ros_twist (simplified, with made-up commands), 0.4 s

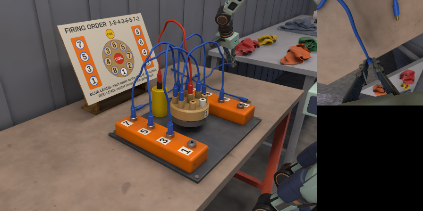R 539 -245 896, -1 -48 -88, 96 -24 12, 16. Base. Camera -32 1007 1311, 58 -68 -45, -76 -65 0

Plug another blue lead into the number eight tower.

twist: {linear: {x: -0.106, y: 0.026, z: 0.037}, angular: {x: 0.26, y: -0.26, z: -0.63}}
gripper: {position: 0.000}
cmd_vel: {linear: {x: 0.000, y: 0.000}, angular: {z: 0.000}}
